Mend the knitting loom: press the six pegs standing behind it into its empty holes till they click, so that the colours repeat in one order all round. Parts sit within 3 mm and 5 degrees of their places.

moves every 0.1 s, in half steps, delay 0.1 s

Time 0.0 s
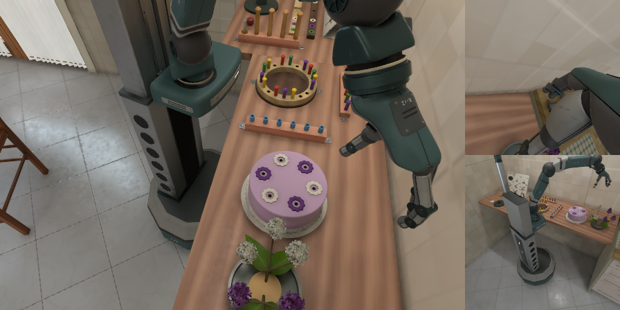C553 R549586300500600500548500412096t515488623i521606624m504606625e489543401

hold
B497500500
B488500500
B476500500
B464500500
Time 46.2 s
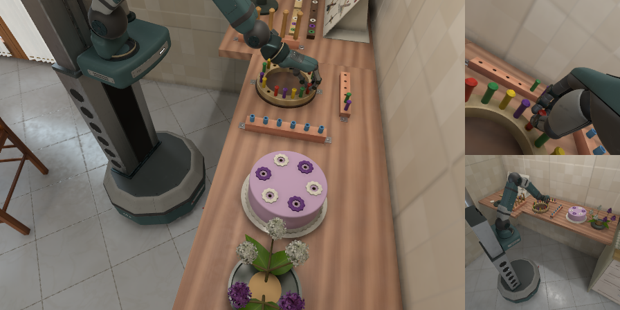C553 R561654431535594503586469460000t516542622i521556625m503557625e456553455

hold
R502522500502500502500t502516494m501492497
R502516500
R502508500
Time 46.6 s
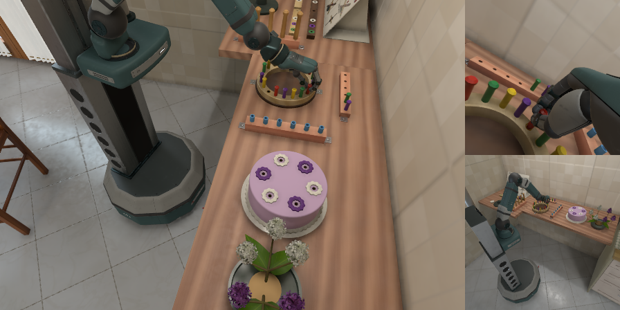C553 R562654431535594503586469460000t516542622i520556625m503558625e456554455

R502508500
hold
hold
R500504500t501508497i500493497m501496498
R500500498t500501500i500500501m500499500
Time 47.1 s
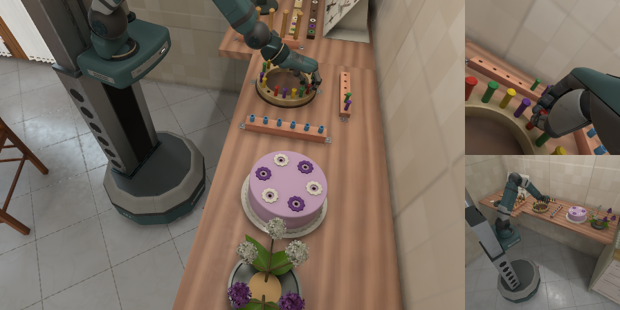C553 R561654431535594503586469460000t516542622i520556625m503558625e455553455

R500498498t500498500i500502500m500502500
R500496498t500496500i499504500m500504500
R500492498t500493500i499505499m500506499
R500488500500500500500t499491501i500506499m501505499
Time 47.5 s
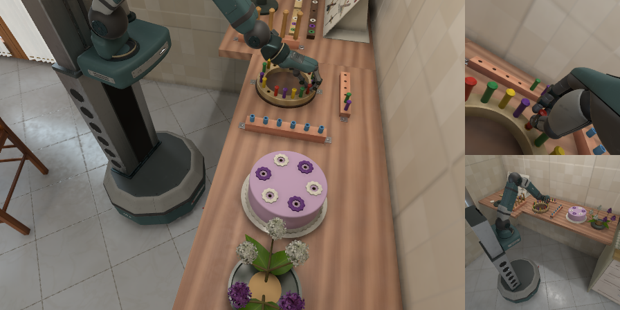C553 R561653431534594503587470460005t516539623i521559626m503561626e455553455

R498486500499498504500t499492502i501504500
R498484500498496510500t499496501m501500500
R500482500496494520500i500500501
R502478500495490528500
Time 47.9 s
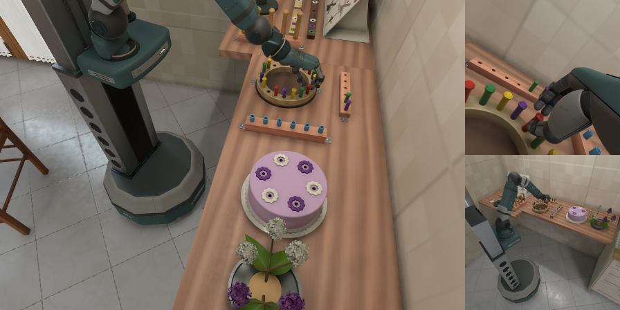C553 R561650431529596502589474462019t515530624i521564625m504565625e453551455

R504480501494486531500i500499500
R506486499497486530500
R504494499498492520500
R502498500t500499501
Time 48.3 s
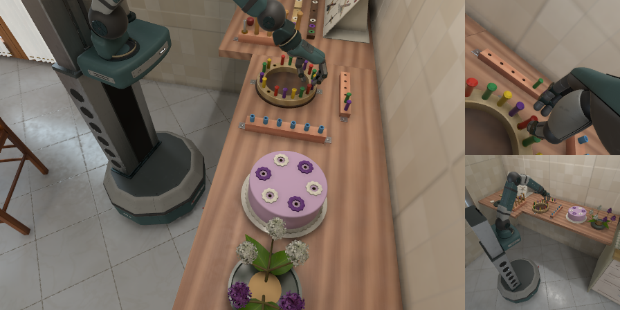C553 R561647431509600501595492470018t515530624i521563626m504564625e455552455

hold
hold
R500500500500500502500t500505500i500494500m500496500
R502502498500498502500t501506500
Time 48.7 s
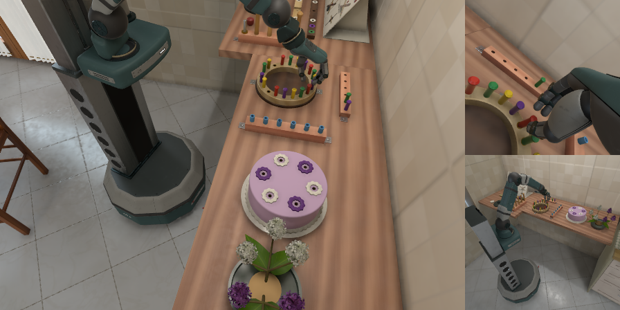C553 R561647431507600501595493471019t515529625i521563626m504564625e455552455

R502502498499498504500t500506500i500494500m500495500
R503502496499496506500t500505500i500494500m500495500
R503502496499496508500t500505500i500494500m500495500
R501502496499498508500t500505500i500494500m500495500
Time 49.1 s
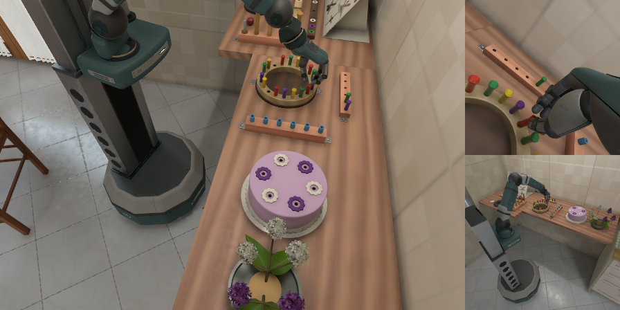C553 R561647431504600500596496472007t515536625i521556626m504559625e456553455

R502502498499498506500t500506499m500495500
R500504498m500495500
R502508502t500504499i500496499m500499500
R501514504500500500500t501509497i499493497m500499499
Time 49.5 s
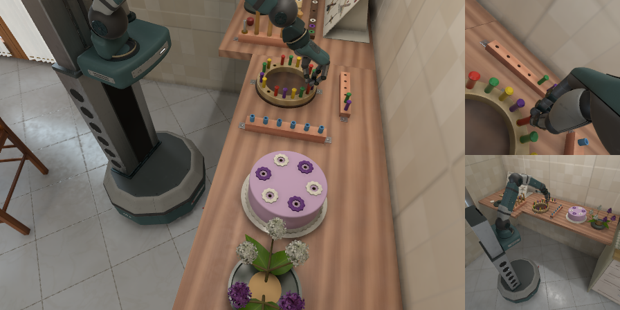C553 R562648430500600500597500474000t515541624i521552626m504552625e457555455

R501520506t501505499i499496499m500501500
R501526508t501507498i499495498m500501500
R501530506t501508498i499494498
R501532504t501509497m500501501
